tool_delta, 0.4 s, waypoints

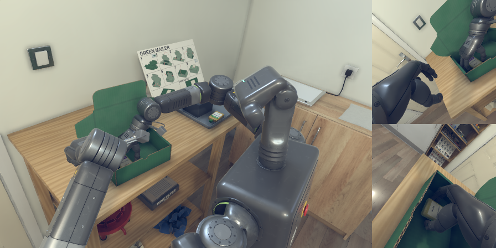R -156 650 661, 0 100 0, -75 0 -66, 57, tips 15 11 124, 24 82 125, 7 85 125, -10 43 56, -22 42 51. L -208 490 480, -14 98 16, 62 21 -76, 42, tips 15 -19 125, 23 -75 125, 6 -75 125, -10 -40 66, -22 -39 60. Base. Camera 1531, 5 56 82, 100 -9 0

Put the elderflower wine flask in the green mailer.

R500500474500500500499t500499500i500500500m500498500r500498504l501498503 L500500500t500499500m500500500r500500500l500500500 B500500500
